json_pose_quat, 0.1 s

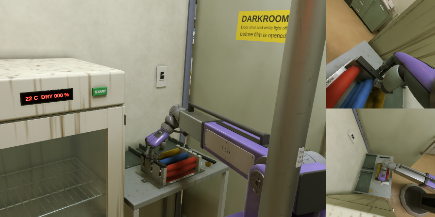R 718 8 97, 19 5 -98, -22 98 1, 16, tips 15 31 122, 23 62 123, 7 62 123, -8 29 64, -17 31 56. Base. Camera -314 550 652, 84 -47 -26, -48 -88 5
{"arm": {"position": [0.718, 0.008, 0.097], "rotation": [0.097, -0.108, 0.989, 0.016], "gripper": 0.016, "thumb": [0.015, 0.031, 0.122], "index": [0.023, 0.062, 0.123], "middle": [0.007, 0.062, 0.123], "ring": [-0.008, 0.029, 0.064], "little": [-0.017, 0.031, 0.056]}, "base": [0.000, 0.000, 0.000]}

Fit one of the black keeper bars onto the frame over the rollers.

{"arm": {"position": [0.718, 0.007, 0.097], "rotation": [0.097, -0.109, 0.989, 0.008], "gripper": 0.017, "thumb": [0.015, 0.030, 0.122], "index": [0.023, 0.063, 0.123], "middle": [0.007, 0.063, 0.122], "ring": [-0.007, 0.029, 0.064], "little": [-0.017, 0.031, 0.057]}}
